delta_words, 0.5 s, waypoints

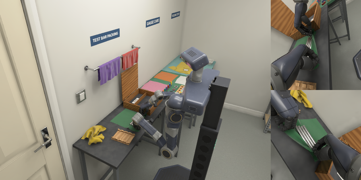R 84 991 1353, -4 100 0, -100 -4 9, 0, tips 15 50 120, 22 54 125, 4 55 124, -13 50 122, -27 52 110. L 45 1018 1195, 0 100 5, -4 5 -100, 0, tips 14 -49 121, 20 -55 125, 4 -52 124, -12 -51 122, -27 -53 109. Base. Camera 1831, 1 48 88, 100 -1 0

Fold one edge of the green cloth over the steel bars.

R left 5 down 1 away 3t503513493i498488494m501494497r500500500l500500500 L left 11 up 20 away 6 tipaway 0t504483492i500514494m500504498r500501500l500501500 B500500500
